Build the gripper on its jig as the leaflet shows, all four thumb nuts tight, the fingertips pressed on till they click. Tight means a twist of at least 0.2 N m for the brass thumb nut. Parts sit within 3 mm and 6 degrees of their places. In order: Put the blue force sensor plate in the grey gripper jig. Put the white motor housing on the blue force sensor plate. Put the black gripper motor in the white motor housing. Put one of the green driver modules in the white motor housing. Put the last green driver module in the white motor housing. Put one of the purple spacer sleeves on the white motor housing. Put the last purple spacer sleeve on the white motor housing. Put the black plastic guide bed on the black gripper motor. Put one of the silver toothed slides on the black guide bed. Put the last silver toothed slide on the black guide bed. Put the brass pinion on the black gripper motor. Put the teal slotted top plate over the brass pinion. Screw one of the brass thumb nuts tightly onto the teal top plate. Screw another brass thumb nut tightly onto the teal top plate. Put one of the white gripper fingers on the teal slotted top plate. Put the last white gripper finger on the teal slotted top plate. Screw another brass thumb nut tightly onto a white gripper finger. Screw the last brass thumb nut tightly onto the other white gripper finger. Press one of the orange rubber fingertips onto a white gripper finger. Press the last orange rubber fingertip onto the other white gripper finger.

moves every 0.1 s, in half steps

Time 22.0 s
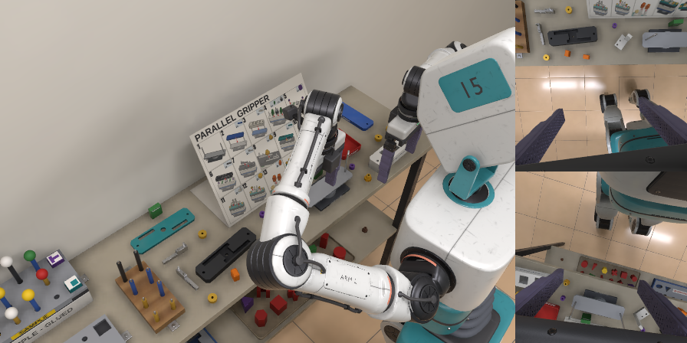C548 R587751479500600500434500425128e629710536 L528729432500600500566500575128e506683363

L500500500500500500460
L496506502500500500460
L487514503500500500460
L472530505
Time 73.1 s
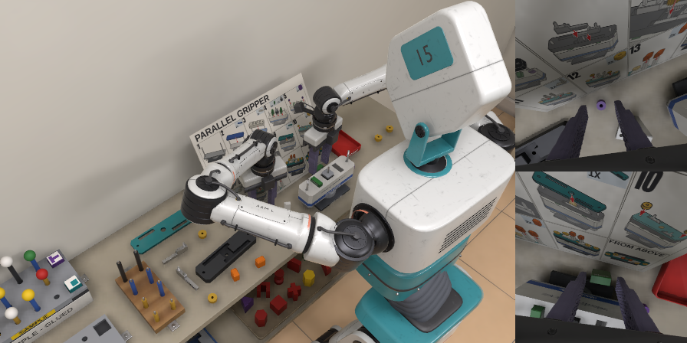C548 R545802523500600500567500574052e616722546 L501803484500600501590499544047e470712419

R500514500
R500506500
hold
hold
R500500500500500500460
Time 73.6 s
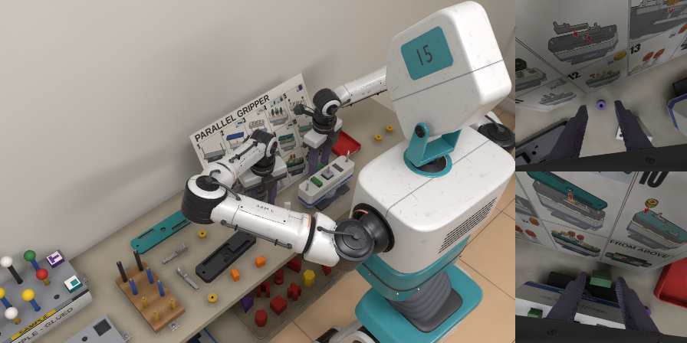C548 R545803523500600500567500574052e616723546 L501803484500600501590499544047e470712419

R500500500500500500460
R500500500500500500460
R500500500500500500461
R500498500
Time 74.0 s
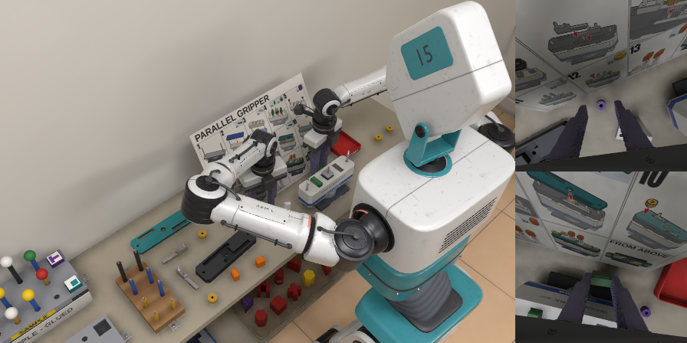C548 R545803523500600500567500574035e616723546 L501803484500600501590499544047e470712419

R500488500
R499472502500498500500
R496450507500486500500
R493432512500470500500
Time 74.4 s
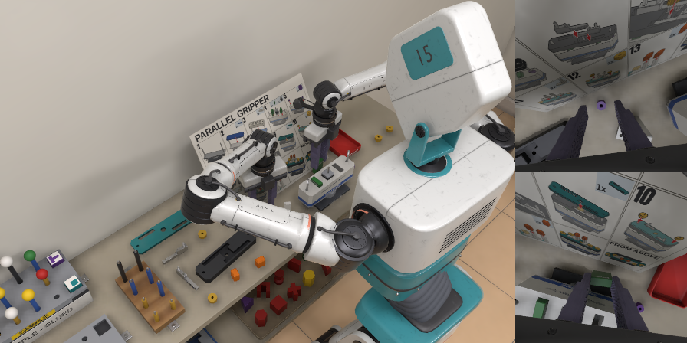C548 R544795524500600500561500579035e616720546 L501803484500600501590499544047e470712419

R500422509500444500500e506460497
R508418502500420500500
R520428488500408500500
R530444477500406500500
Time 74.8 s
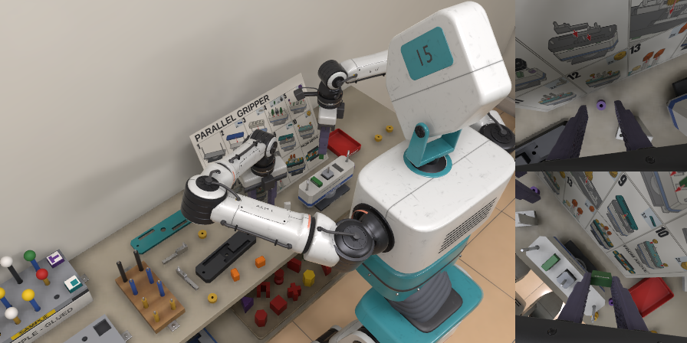C548 R547779523499600500505500600035e619713546 L501803484500600501590499544047e470712419

R536462469500410500500
R540474467498418499500
R536482469499430497500
R530488473499442497500
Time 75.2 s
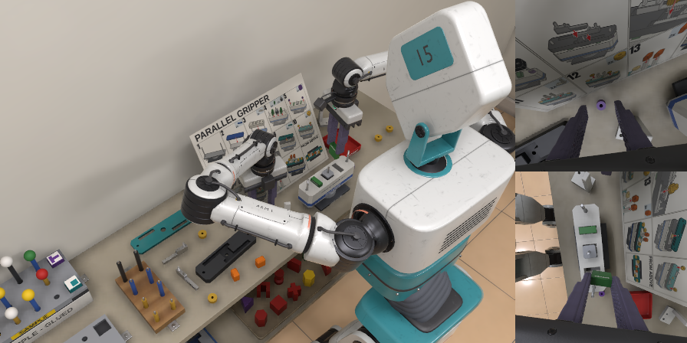C548 R555773517500600500449500586035e624712547 L501803484500600501590499544047e470712419

R522500480500456500500
R515508485500470500500
R506514492498486499500
R502514496498496499500
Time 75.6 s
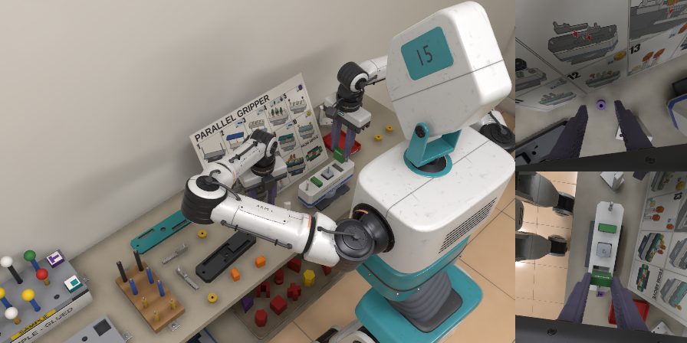C548 R558775514500600499434501575035e625713548 L501803484500600501590499544047e470712419

R500510500
hold
hold
hold
R500514500
